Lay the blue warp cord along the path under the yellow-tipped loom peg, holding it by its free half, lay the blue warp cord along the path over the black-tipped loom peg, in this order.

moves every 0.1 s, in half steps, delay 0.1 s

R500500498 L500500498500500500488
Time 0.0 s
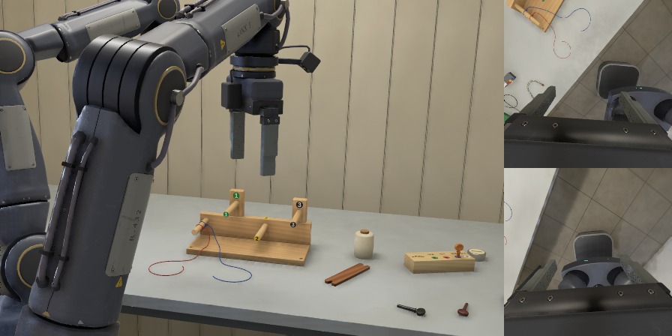C513 R500548465500600500539500408110e469514397 L452548542500600500539500408110e395515495

L508510503500502500500
L519528510500508500468
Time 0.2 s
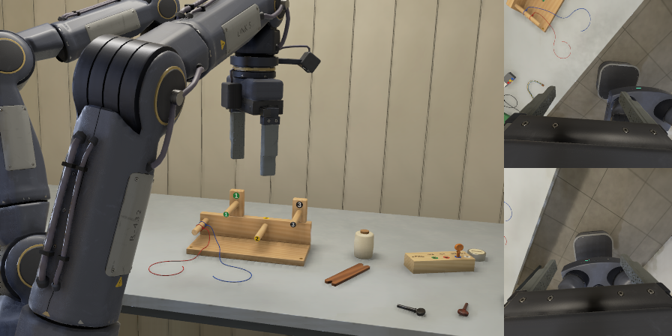C513 R500549465500600500539500408110e469514397 L452548542500600500539500408110e395515495

L533550519500514500500
L544568526500520500460
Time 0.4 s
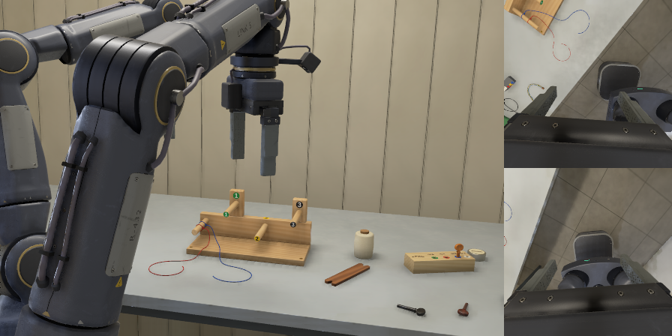C513 R500549465500600500539500408110e469514397 L455552543500600500535500406099e396515496

L552580528500524500468
R498500500 L554586530500524500467
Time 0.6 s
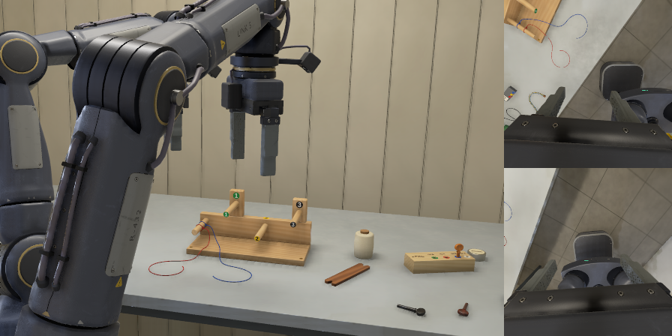C513 R500549465500600500539500408110e469514397 L460559546500600500528500404070e399515498

L552590528500526498500
L548592526502526498486
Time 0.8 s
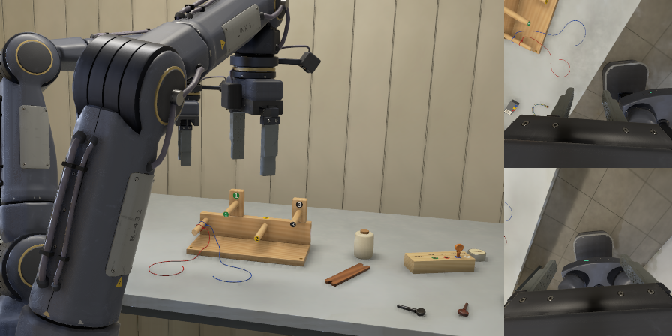C513 R500549465500600500539500408110e469514397 L466569550499600499519499402044e403515501

L544592524502526498500
L542594523500526500495
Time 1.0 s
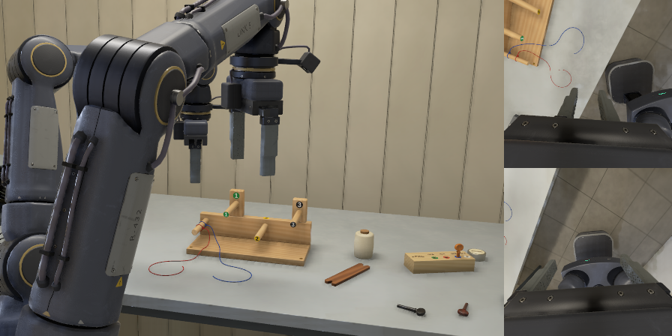C513 R500549465500600500539500408110e469514397 L469576552500600500512500401034e408516504

L540598521500528500500
L536598521500528498500
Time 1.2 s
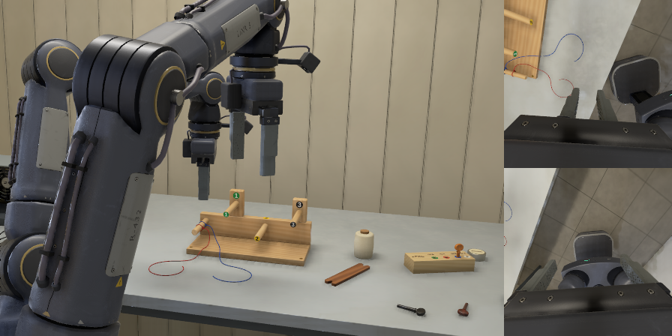C513 R500549465500600500539500408110e469514397 L475589555499600499500499400029e412518508

L533598517502528498500
L531600517502528498500
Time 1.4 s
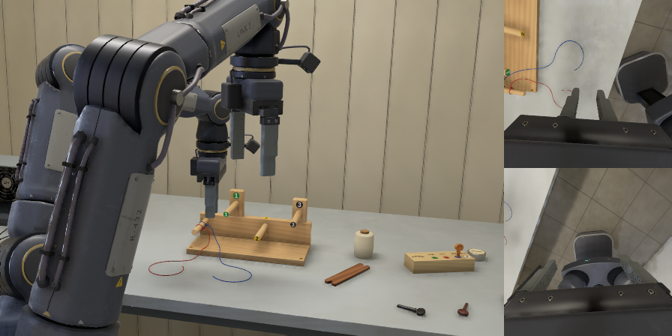C513 R500549465500600500539500408110e469514397 L479599557500600499490499401029e417520511

L527598514500528500500
L521592512500528500500
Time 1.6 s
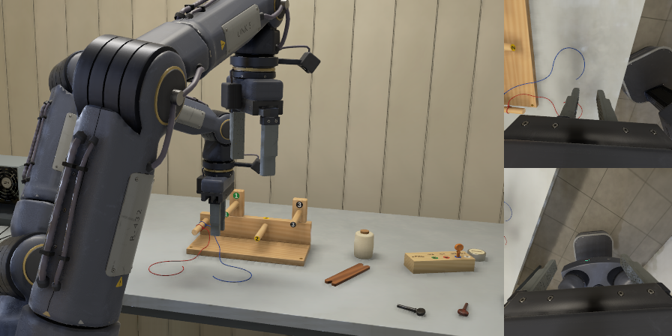C513 R500549465500600500539500408110e469514397 L482610559500600500479500402029e422523515

L515574507502522498500
L512558505502516498500
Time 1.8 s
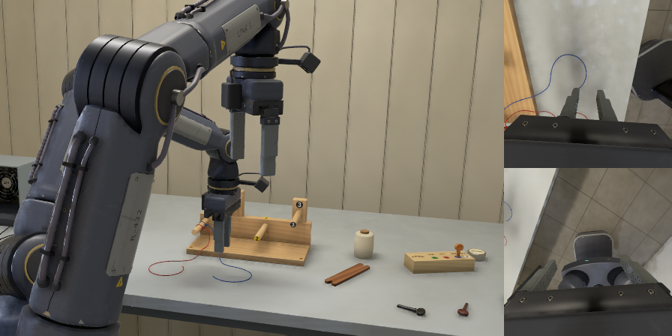C513 R500549465500600500539500408110e469514397 L484620560499600499470499405029e426526519

L506534502500510500500
L502514500
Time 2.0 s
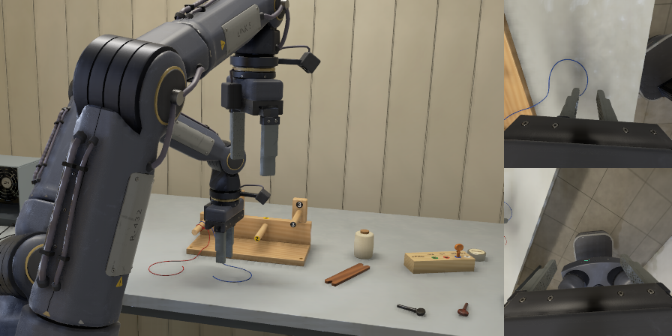C513 R500549465500600500539500408110e469514397 L485625561500600500465500406029e429528521

hold
hold
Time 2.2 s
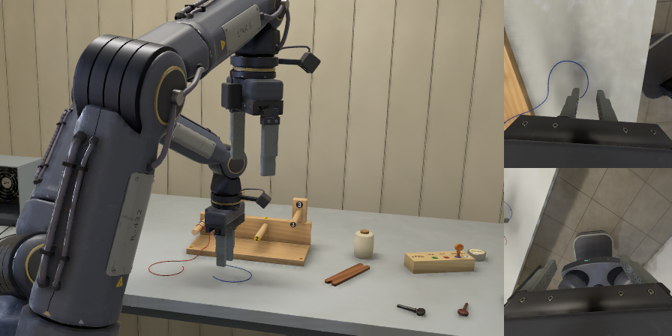C513 R500549465500600500539500408110e469514397 L485626561500600500464499407029e429529522

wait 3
L498496498
hold
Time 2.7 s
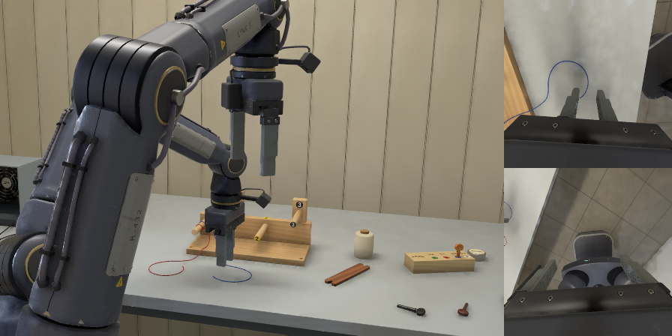C513 R500549465500600500539500408110e469514397 L485626561500600500464499407029e429529522

hold
L498502498
L498516498
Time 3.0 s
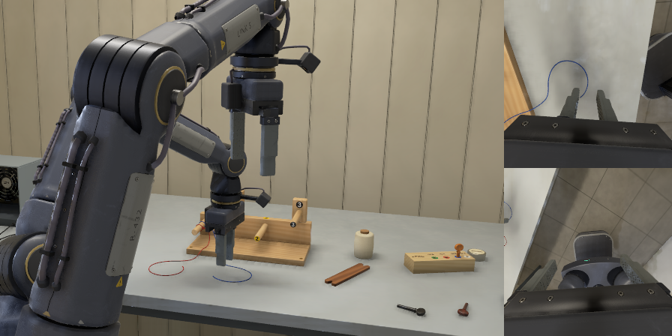C513 R500549465500600500539500408110e469514397 L485626561500600500464499407029e429529522

L498532498
L498540498
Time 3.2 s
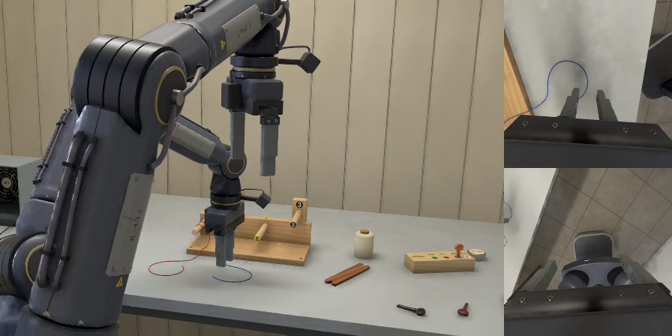C513 R500549465500600500539500408110e469514397 L485627561500600500464500407029e430529522

L498538496
L498532498
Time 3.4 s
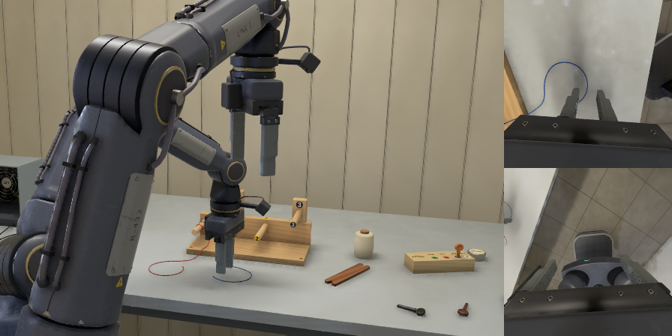C513 R500549465500600500539500408110e469514397 L485630561500600500464499407029e431530524

L498524500
L498516500
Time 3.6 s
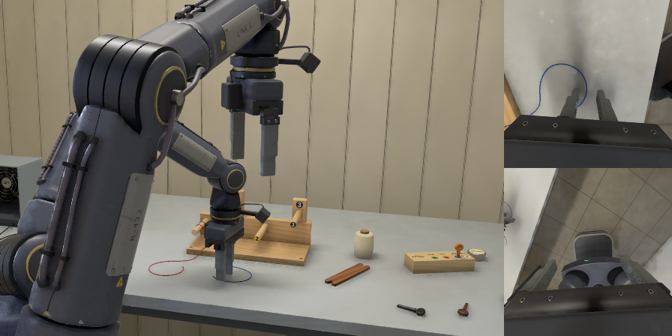C513 R500549465500600500539500408110e469514397 L485635560500600500464499407029e432532525

L500510498
hold
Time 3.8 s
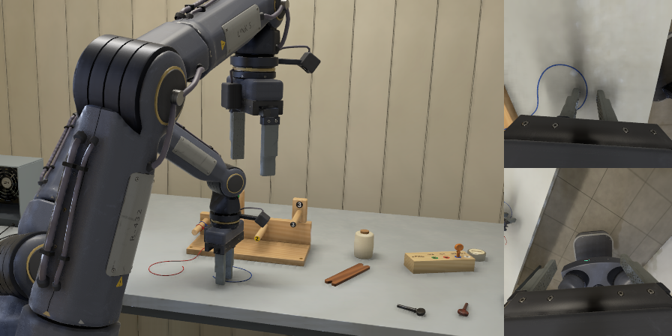C513 R500549465500600500539500408110e469514397 L485637561500600500464499407029e433532525

hold
hold
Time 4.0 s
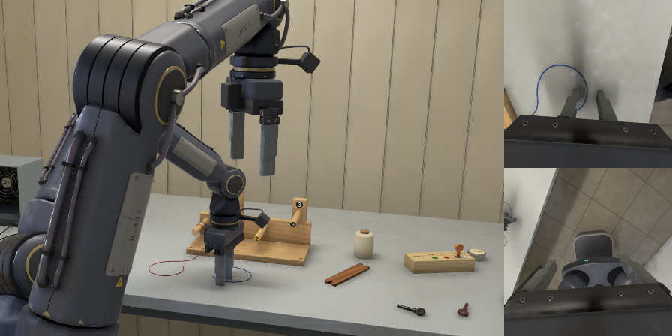C513 R500549465500600500539500408110e469514397 L485637561500600500464500407029e433532525

L498502498500500500471
hold
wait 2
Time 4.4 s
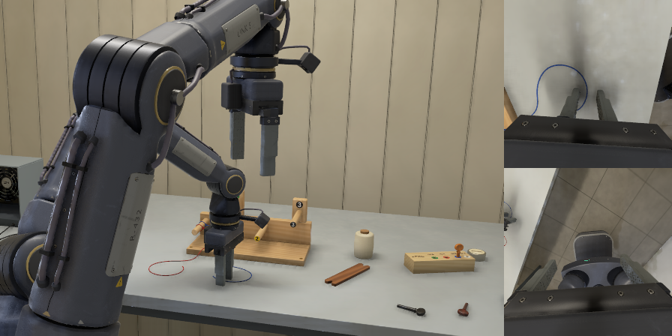C513 R500549465500600500539500408110e469514397 L485637561500600500464500407029e433532525

hold
hold
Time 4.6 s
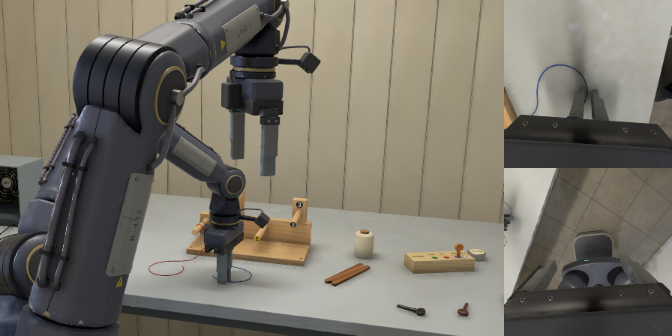C513 R500549465500600500539500408110e469514397 L485637561500600500464500407004e433532525

hold
hold
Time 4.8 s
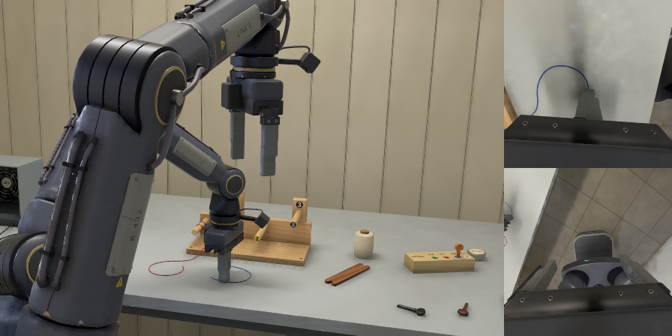C513 R500549465500600500539500408110e469514397 L485637561500600500464500407000e433532525

L500494498
L500482498
L502466498500498498500
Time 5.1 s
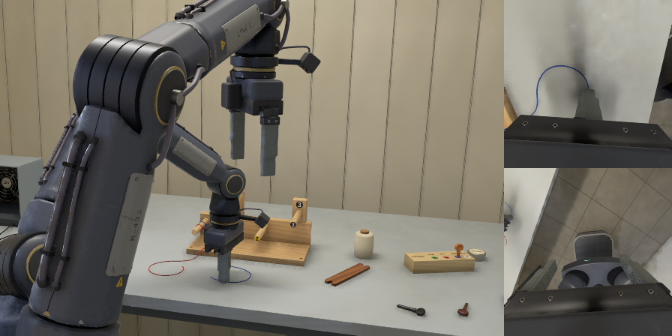C513 R500549465500600500539500408110e469514397 L485637560500600500464500407000e433532525

L508458501500494498500
L512460501500488500500
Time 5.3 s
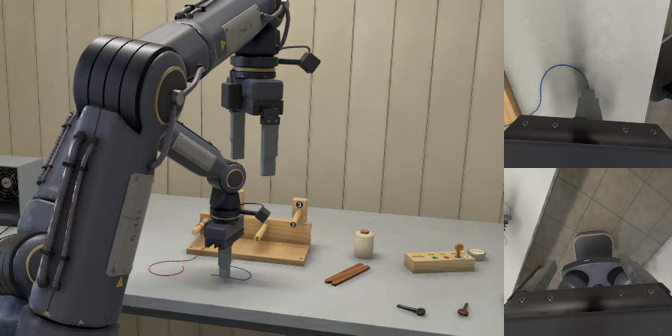C513 R500549465500600500539500408110e469514397 L485633560500600500465500406000e432531524

L516470501500484500500
L512480501500488500500
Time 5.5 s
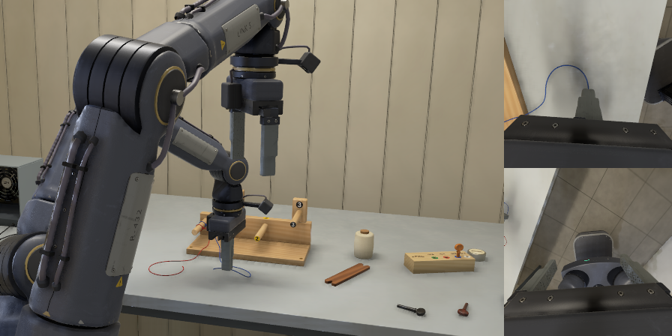C513 R500549465500600500539500408110e469514397 L487629561500600500470500405000e431530523

L506490500500494500500
hold
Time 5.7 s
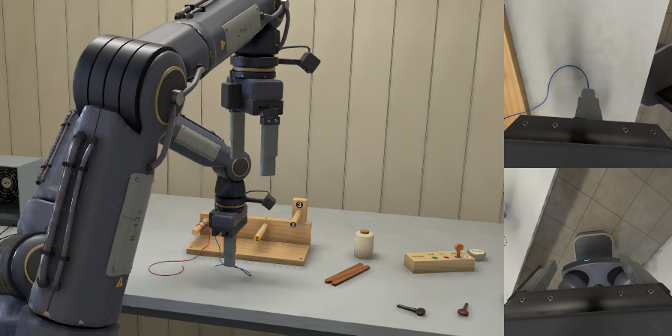C513 R500549465500600500539500408110e469514397 L488627561500600500474500404000e432530523

hold
L518492495504488498500
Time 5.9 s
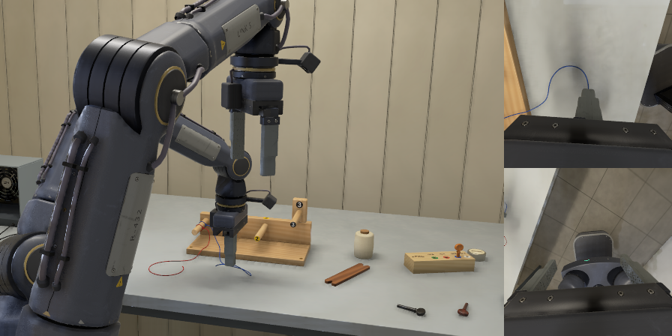C513 R500549465500600500539500408110e469514397 L488627561500600500474500403000e432530523

L537486495506474496500
L549482494508464495500
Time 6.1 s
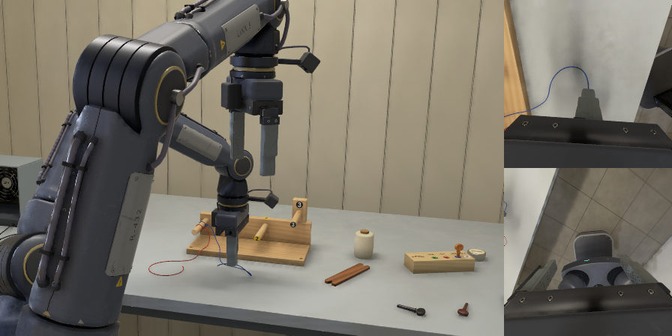C513 R500549465500600500539500408110e469514397 L491626561501600501480502402000e433530522

L546484498508462495500
L546482500509464493500
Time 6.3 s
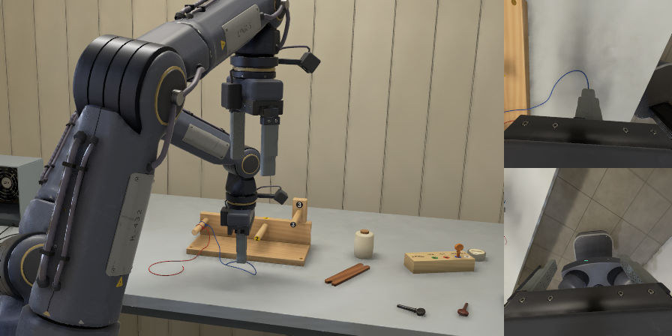C513 R500549465500600500539500408110e469514397 L496625560502600505494505400000e435530521

L544480502509464493500
L542478503509462491500
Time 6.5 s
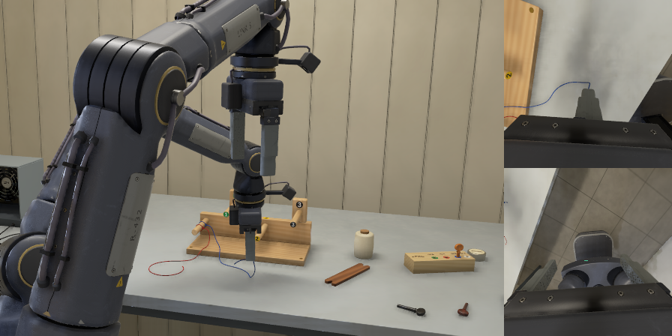C513 R500549465500600500539500408110e469514397 L501623561504600508507508401000e438530520

L538478505507462491500
L536476507507462491500
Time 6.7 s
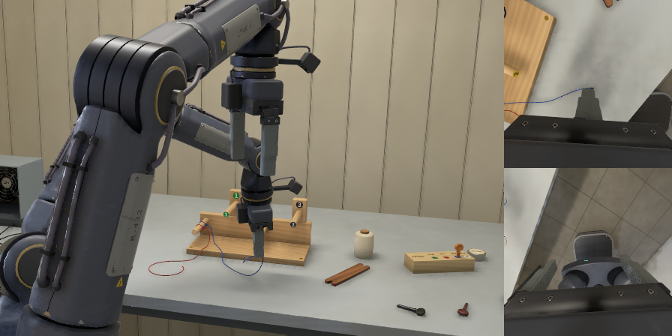C513 R500549465500600500539500408110e469514397 L505621561506599512521510403000e440530518

L533478509507464491500
L533476509505462490500
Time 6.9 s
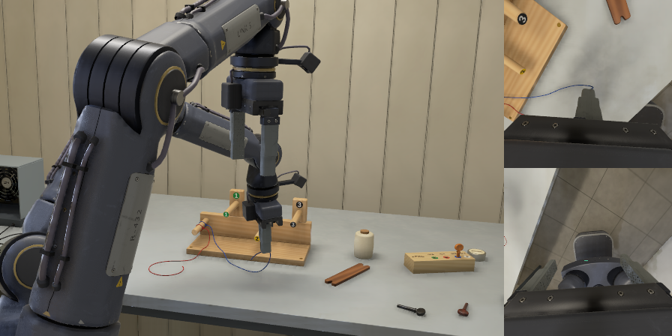C513 R500549465500600500539500408110e469514397 L509618562507599515535511407000e442530517

L531476511505462488500
L527476510505464488500
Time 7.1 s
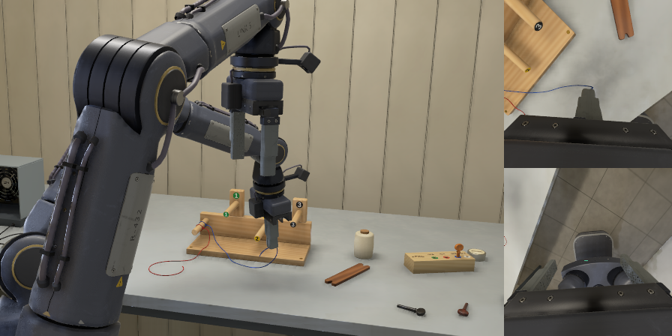C513 R500549465500600500539500408110e469514397 L512617563508598517544511411000e445530516

R498498498 L525476510505464488500
L523472514505464488500
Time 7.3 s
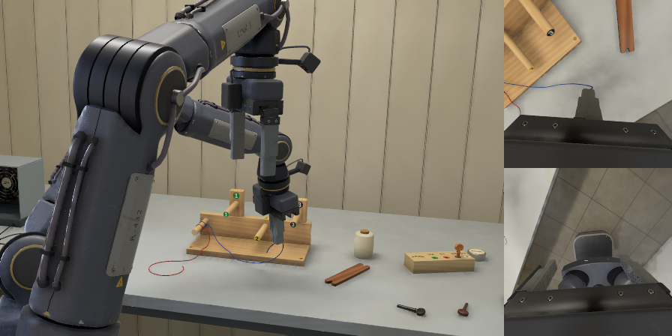C513 R500549465500600500539500408110e469514397 L516613565510597520559511420000e446530515

L519470516505464486500
L514466519505464484500
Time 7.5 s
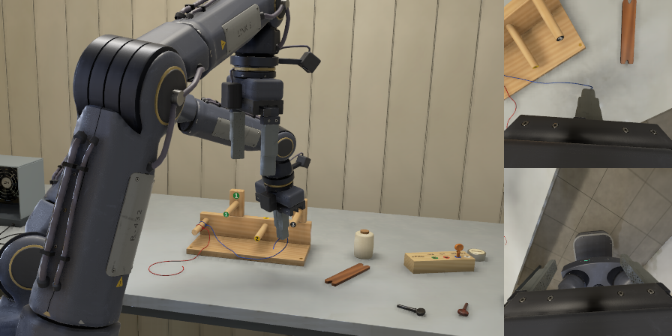C513 R500548465500600500539500408110e469514397 L518611566511597524570509429000e448531514

L512466523503464486500
L512468525503464486500
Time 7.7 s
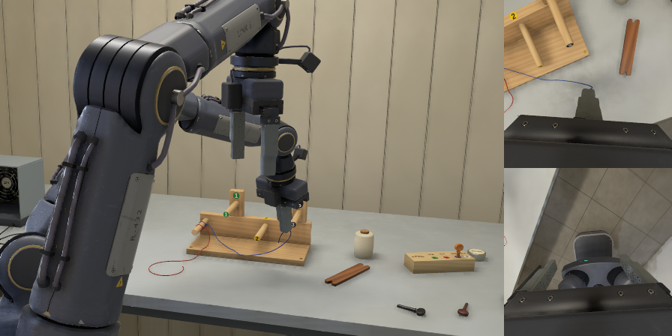C513 R500548465500600500539500408110e469514397 L519608568513596526577507437000e448530512

L512468527503464484500
L512468527503464484500
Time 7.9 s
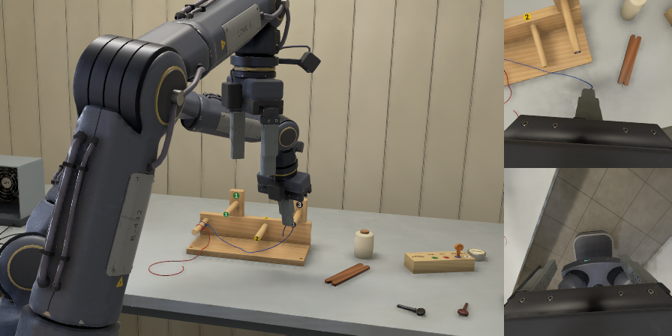C513 R500548465500600500539500408110e469514397 L521605571514595529585504447000e449530512

L510472531501464484500
L511478533501464482500
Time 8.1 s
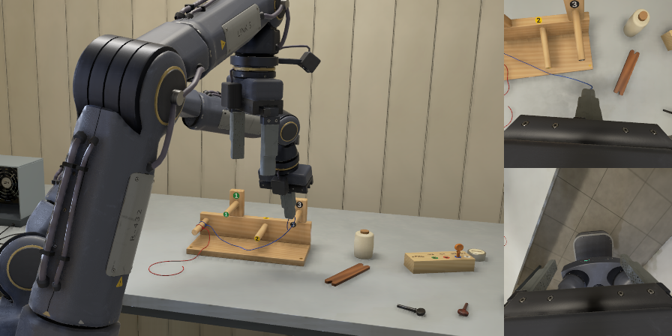C513 R500548465500600500539500408110e469514397 L522601574516593532592498462000e450531512

L511482537501464482500
L515486541501466482500
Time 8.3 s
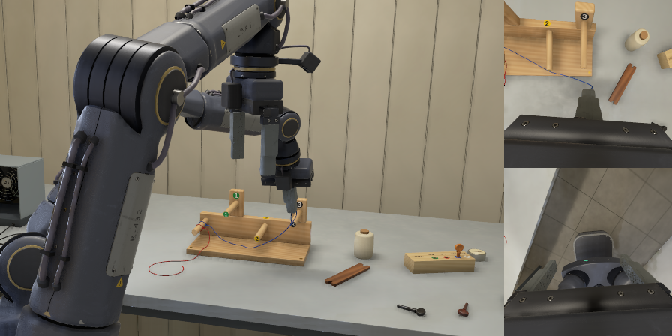C513 R500548465500600500539500408110e469514397 L524599578517592535596492474000e451531512

L516490549501466482500
L517492558501466482500
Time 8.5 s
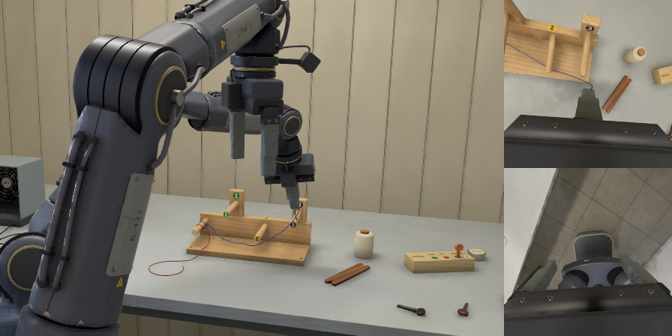C513 R500548465500600500539500408110e469514397 L525598583518591537598485487000e453533513

L519492558502466480500
L524494550502466480500
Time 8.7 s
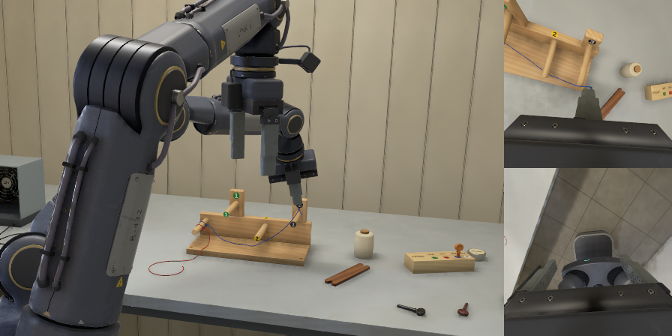C513 R500548465500600500539500408110e469514397 L527597589519590540598479499000e456537515

L529496540502466480500
L540500523502468478500
